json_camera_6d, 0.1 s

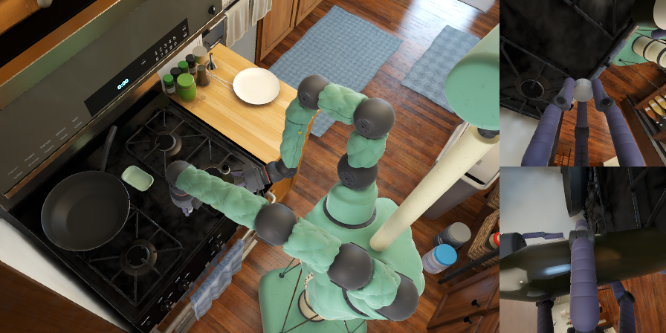R -98 87 1458, -94 34 3, 1 -7 100, 79. L -206 137 1389, -3 47 88, 91 -35 22, 28. Camera 1485, 3 -48 -88
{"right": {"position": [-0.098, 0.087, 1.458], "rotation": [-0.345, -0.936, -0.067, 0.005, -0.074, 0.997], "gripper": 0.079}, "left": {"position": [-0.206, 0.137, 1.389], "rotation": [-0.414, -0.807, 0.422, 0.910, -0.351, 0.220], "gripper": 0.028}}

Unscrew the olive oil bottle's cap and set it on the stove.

{"right": {"position": [-0.098, 0.086, 1.457], "rotation": [-0.345, -0.936, -0.069, 0.005, -0.075, 0.997], "gripper": 0.070}, "left": {"position": [-0.213, 0.173, 1.449], "rotation": [-0.414, -0.809, 0.418, 0.910, -0.349, 0.224], "gripper": 0.000}}
